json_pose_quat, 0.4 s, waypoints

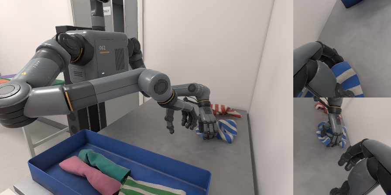R 509 -95 966, 5 8 -100, 46 88 10, 49, tips 16 14 124, 27 79 124, 6 80 125, -16 80 121. L 561 160 818, 2 -3 -100, -59 81 -4, 49, tips 16 -14 124, 27 -79 125, 6 -80 125, -16 -80 121. Base. Camera 671 -608 1260, -48 82 -32, 86 50 0
{"right": {"position": [0.509, -0.095, 0.966], "rotation": [0.013, 0.240, 0.970, 0.046], "gripper": 0.049, "thumb": [0.016, 0.014, 0.124], "index": [0.027, 0.079, 0.124], "middle": [0.006, 0.080, 0.125], "ring": [-0.016, 0.080, 0.121]}, "left": {"position": [0.561, 0.160, 0.818], "rotation": [0.006, -0.308, 0.951, -0.018], "gripper": 0.049, "thumb": [0.016, -0.014, 0.124], "index": [0.027, -0.079, 0.125], "middle": [0.006, -0.080, 0.125], "ring": [-0.016, -0.080, 0.121]}, "base": [0.000, 0.000, 0.000]}

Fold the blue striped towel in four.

{"right": {"index": [0.026, 0.079, 0.124], "ring": [-0.015, 0.080, 0.121]}, "left": {"position": [0.561, 0.160, 0.816], "rotation": [0.006, -0.308, 0.951, -0.017], "gripper": 0.036, "thumb": [0.017, -0.027, 0.122], "index": [0.026, -0.073, 0.124], "middle": [0.006, -0.075, 0.124], "ring": [-0.015, -0.074, 0.121]}}
